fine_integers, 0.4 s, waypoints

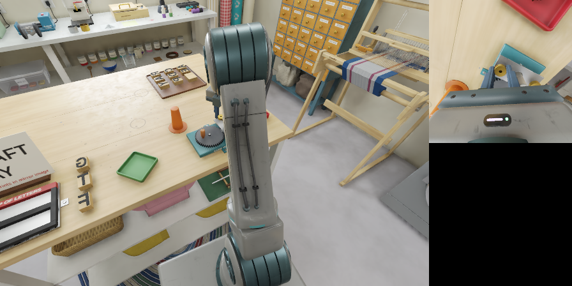R 553 -145 57, 0 0 -100, -77 -63 0, 26. Base. Head -23 47. Camera -18 119 568, 63 -26 -73, -38 -92 0
55299,-14527,5662,28386,-13415,-32,2566,0,0,0,-3944,8263

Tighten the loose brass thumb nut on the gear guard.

55348,-14589,5700,19256,-24806,-27,0,3,1,-1,-3932,8243
